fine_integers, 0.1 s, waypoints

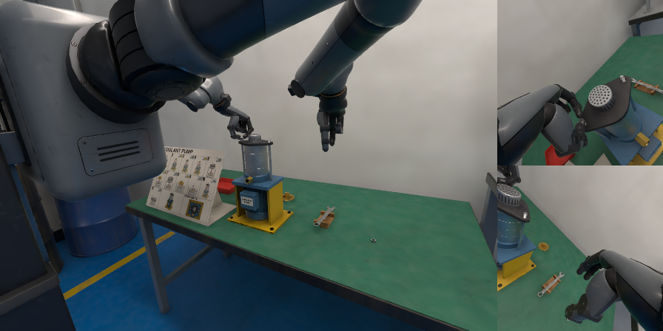R 554 -258 320, 0 0 -100, 97 26 0, 62, tips 17 8 123, 27 86 125, 6 86 125, -13 41 66. L 571 77 315, 1 -1 -100, -99 17 -1, 1, tips 17 -34 107, 25 -57 109, 6 -45 64, -13 -42 57. Base. Camera -94 -498 456, 74 61 -27, 62 -78 -8
55383,-25774,31976,-19090,-24925,42,6182,1664,771,12347,2715,8623,12481,560,8585,12473,-1314,4052,6632,57099,7728,31487,-20230,24015,-134,76,1675,-3376,10749,2485,-5692,10861,560,-4512,6438,-1349,-4221,5715,0,0,0

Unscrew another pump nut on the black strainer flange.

55416,-25761,31924,-19088,-24924,40,6306,1667,739,12347,2724,8616,12484,560,8658,12470,-1337,4049,6554,56951,7754,31382,-25559,18211,-108,0,1831,-4097,10415,2434,-5028,10507,560,-4463,6471,-1336,-4225,5703,0,-1,10
